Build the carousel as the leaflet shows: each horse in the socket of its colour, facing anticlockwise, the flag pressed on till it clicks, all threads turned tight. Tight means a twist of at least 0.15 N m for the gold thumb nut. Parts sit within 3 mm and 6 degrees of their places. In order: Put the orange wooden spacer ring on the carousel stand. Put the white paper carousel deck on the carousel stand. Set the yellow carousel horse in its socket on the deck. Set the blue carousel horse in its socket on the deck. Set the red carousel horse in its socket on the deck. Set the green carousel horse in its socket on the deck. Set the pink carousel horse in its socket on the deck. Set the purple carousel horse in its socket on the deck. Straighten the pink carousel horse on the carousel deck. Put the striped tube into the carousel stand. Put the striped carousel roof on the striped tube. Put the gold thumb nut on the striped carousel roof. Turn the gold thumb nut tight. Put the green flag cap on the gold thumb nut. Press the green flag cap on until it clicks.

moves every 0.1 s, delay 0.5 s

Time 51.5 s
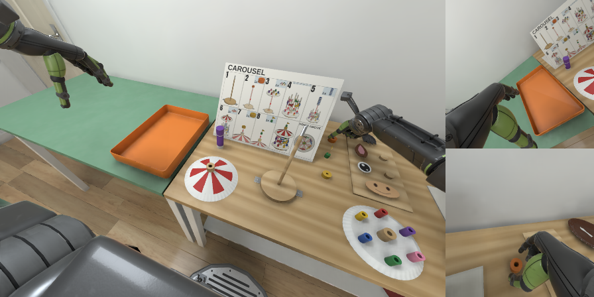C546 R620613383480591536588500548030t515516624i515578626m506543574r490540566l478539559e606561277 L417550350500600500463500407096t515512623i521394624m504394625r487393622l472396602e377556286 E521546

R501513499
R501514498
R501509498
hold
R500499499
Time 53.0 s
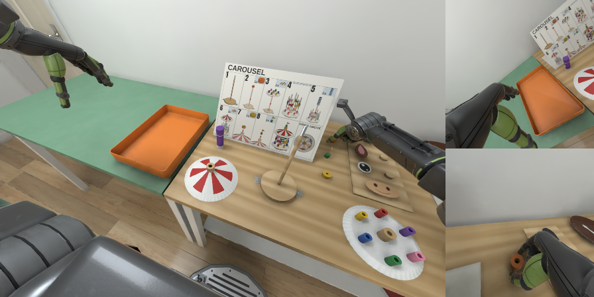C546 R620620383481591536588499548016t515525624i515568626m506543574r490540566l478539559e605564277 L417550350500600500463500407096t515512623i521394624m504394625r487393622l472396602e377556286 E521546

Rt501518495i502484495m500500497r500500497l501500497
Rm500500497r500500497
Ri502484495m500500497r500500497l500501498
Rm500500497r500500497l500500498
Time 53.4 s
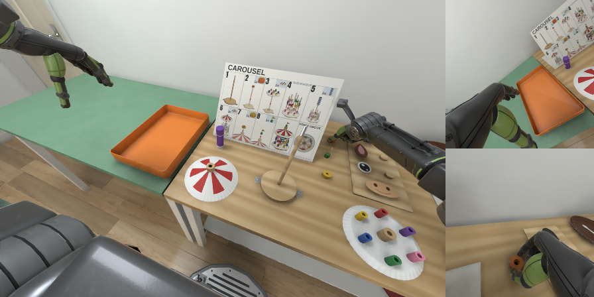C546 R620620383481591536588499548014t515525624i515565625m506543573r490540565l479539558e605564277 L417550350500600500463500407096t515512623i521394624m504394625r487393622l472396602e377556286 E521546

hold
Rm500500497r500501497l500501498
R500492499
R500481498m500500497
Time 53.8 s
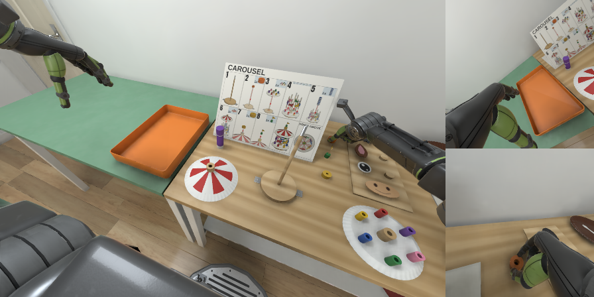C546 R620620383481591536588499548014t515526624i515565625m506543569r490540561l479540554e605564277 L417550350500600500463500407096t515512623i521394624m504394625r487393622l472396602e377556286 E521546

R493472489m500501498r500501499l500501499e514482489
R484468476e524478479
R478466466e528477473
R475466462t502517496m500501499r499501499e524478471
R473467462
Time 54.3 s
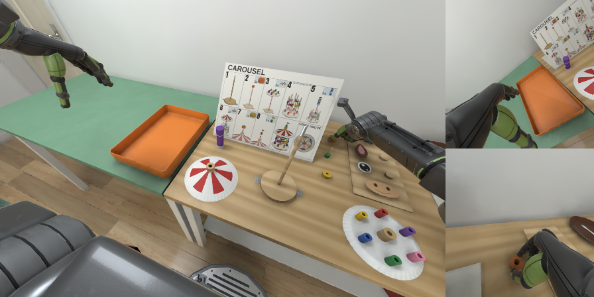C546 R620616383481591536588499548014t515526624i515565625m506544565r490541557l479541552e605562277 L417550350500600500463500407096t515512623i521394624m504394625r487393622l472396602e377556286 E521546

R472467462
R472468462
R473467462
R473466462499499502500e507482483
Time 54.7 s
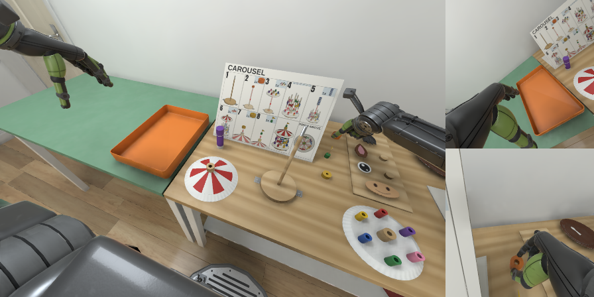C546 R611603370481591537588499548014t515526624i515565625m506545563r490542557l478541551e616553266 L417550350500600500463500407096t515512623i521394624m504394625r487393622l472396602e377557286 E521546

R473467461e506481483
R473467461e504481485
R472466462
R472466463
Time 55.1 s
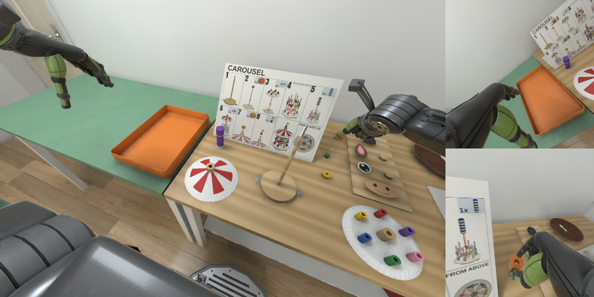C546 R599589354481591537588499548015t515526624i515565625m506545563r490542556l478541551e622547256 L416550350500600500463500407096t515512623i521394624m504394625r487393622l472396602e377557286 E521546

R471467464
R466467469500500501500
R461467476e486473511
R456468486
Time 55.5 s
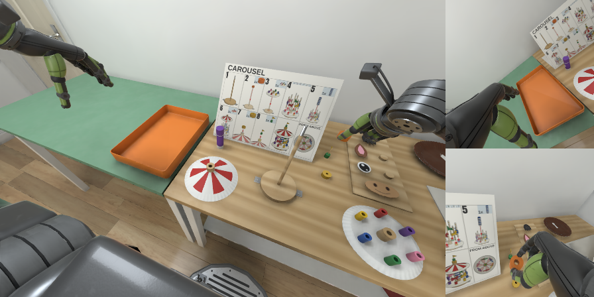C546 R587575338480591536587500549015t515526624i515565625m506545563r490542556l478541551e624538250 L416550350500600500463500407096t515512623i521394624m504394625r487393622l472396602e377556286 E521546

R452470495
R453475502e467471528
R457478505e465467520
R469488503e474476513
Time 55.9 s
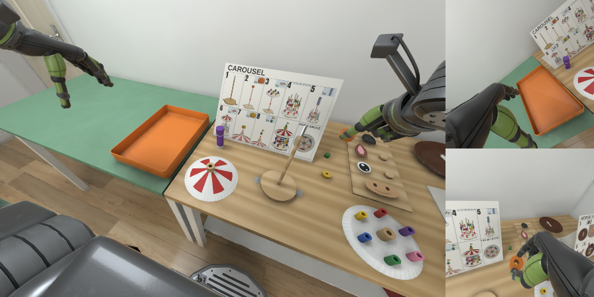C546 R573561325480591537588500548015t515526624i515565625m506545563r490542556l478541551e621530251 L416550350500600500463500407096t515512623i521394624m504394625r487393622l472396602e377556287 E521546

R483501501e486491509
R495506500
hold
R501500499t503517495r500501499
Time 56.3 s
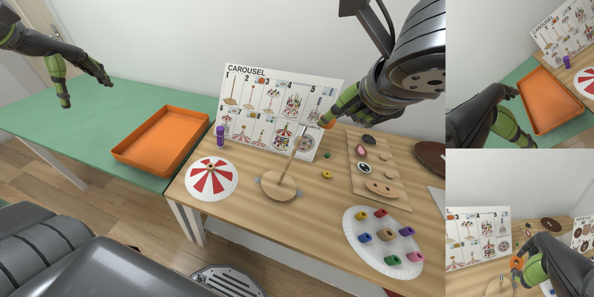C546 R551549325480591536587500548015t515526624i515565625m506545563r490542556l478541551e608516261 L417550350500600500463500407096t515512623i521394624m504394625r487393622l472396602e377556286 E521546

hold
hold
hold
hold
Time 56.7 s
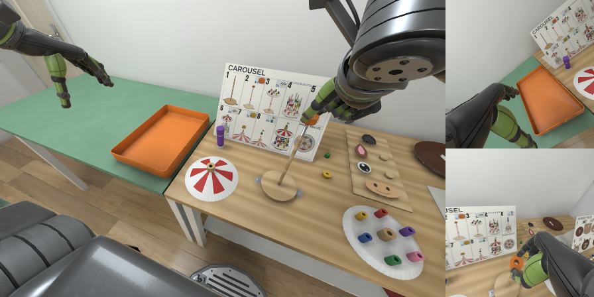C546 R548551326480591536587500549015t515526624i515565625m506545563r490542556l478541551e604514264 L417550350500600500463500407096t515512623i521394624m504394625r487393622l472396602e377556286 E521546

hold
hold
R501500500
hold
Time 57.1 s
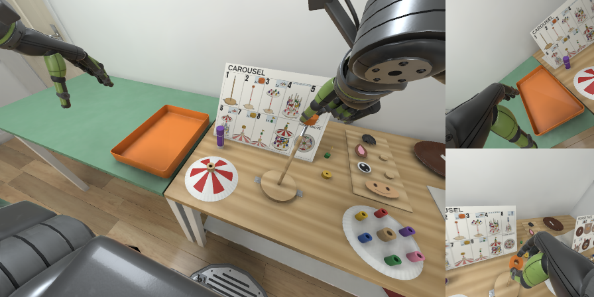C546 R548551326479591536587501549014t517526624i515565625m506545563r490543556l478541551e604514264 L417550350500600500463500407096t515512623i521394624m504394625r487393622l472396602e377556286 E521546

hold
R501503498499500499500
R501507498498500498500
R500510498t500517495
R500512499
R501515499
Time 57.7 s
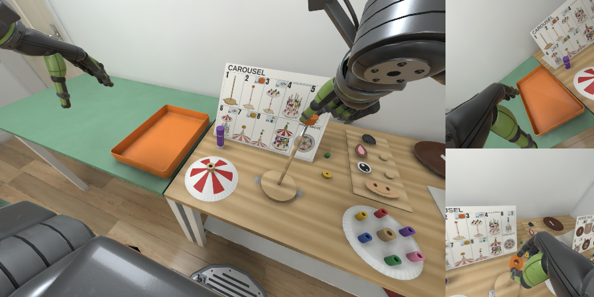C546 R548551326479591536587501549014t517526624i515565625m506545563r490543556l478541551e604514264 L417550350500600500463500407096t515512623i521394624m504394625r487393622l472396602e377556286 E521546

R501516499
R501517499
R501519499
R501525499
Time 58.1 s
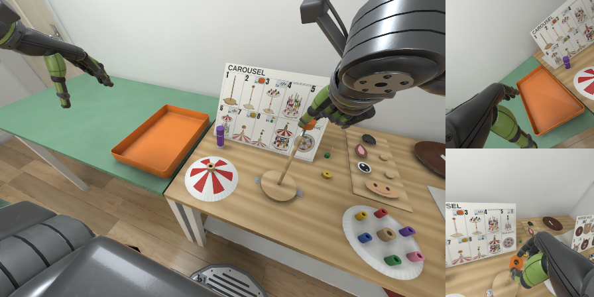C546 R548556325481592534587500549014t516526624i515565625m506545563r490543556l478541551e604516265 L417550350500600500463500407096t515512623i521394624m504394625r487393622l472396602e377556286 E521546

R500531499e500512508
R500536499e500514509
R501540499e500518510
R501542499e500521511
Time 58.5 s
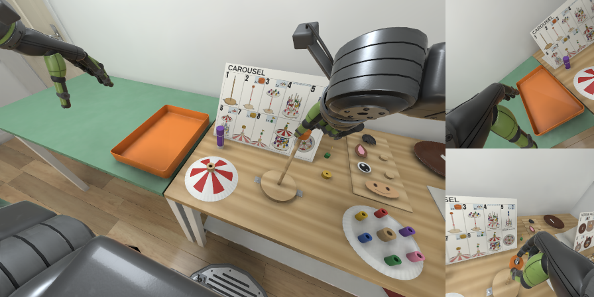C546 R548565326481592534587500549014t515526624i515565625m506545563r490543556l478541551e605519267 L417550350500600500463500407096t515512623i521394624m504394625r487393622l472396602e377556286 E521546

R500542499e499522512
R500542499e497523512
R501542499e497524511
R501541499e497524510
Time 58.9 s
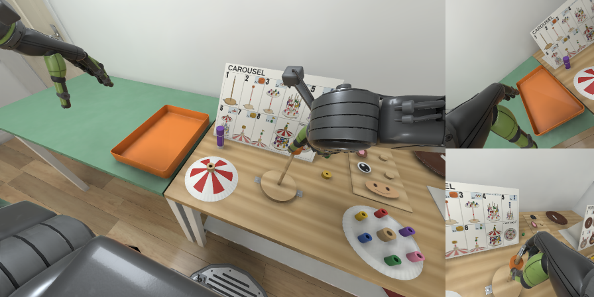C546 R548582326481592534587500548014t515526624i515565625m506545563r490543556l478541551e605526271 L417550350500600500463500407096t515512623i521394624m504394625r487393622l472396602e377556286 E521546

R500539499e497523509
R500533499
R501525499
R501517499
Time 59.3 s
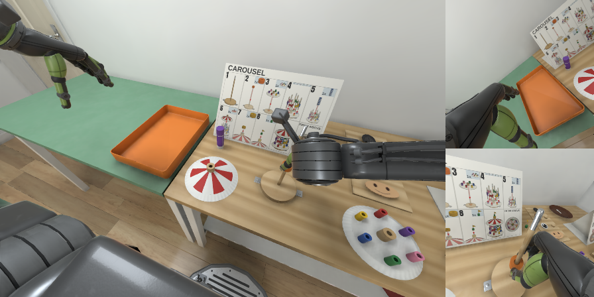C546 R548598326481592534588500548014t515526624i515565625m506545563r490543556l478541551e605536275 L417550350500600500463500407096t515512623i521394624m504394625r487393622l472396602e377556286 E521546

R500512499
R500507499
hold
hold
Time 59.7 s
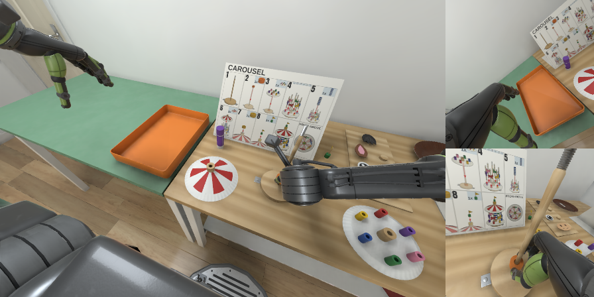C546 R548614326481592534588500548014t515526624i515565625m506545563r490543556l478541551e604545278 L417550350500600500463500407096t515512623i521394624m504394625r487393622l472396602e377556286 E521546

hold
hold
hold
hold
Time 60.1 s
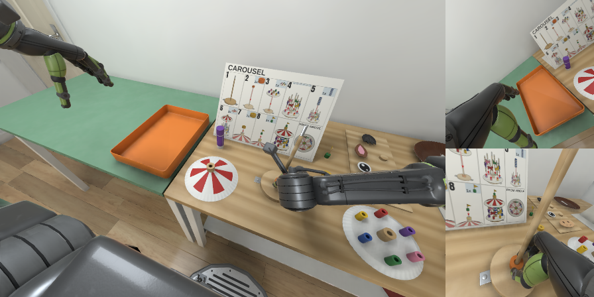C546 R548616326481592534588500548014t515526624i515565625m506545563r490543556l478541551e603548279 L417550350500600500463500407096t515512623i521394624m504394625r487393622l472396602e377556286 E521546

hold
R500499499
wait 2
E492501
E470505
E437510
E403516
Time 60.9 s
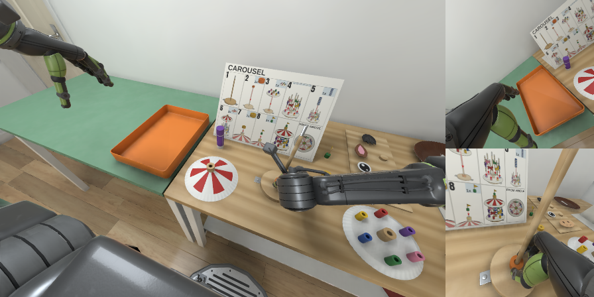C546 R548616326481592534588500548014t515526624i515565625m506545563r490543556l478541551e603548279 L417550350500600500463500407096t515512623i521394624m504394625r487393622l472396602e377556286 E521546

E379520
E369521
E376520
E398517
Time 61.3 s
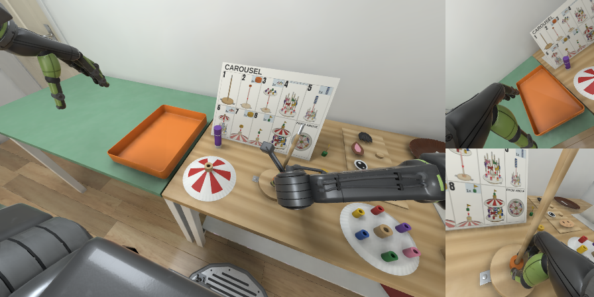C547 R542616329479592533584500554014t515526624i515565625m506545563r490543556l478541551e600548286 L409550344500600500470500405096t515512623i521394624m504394625r487393622l472396602e374556278 E518547

E433511
hold
hold
hold
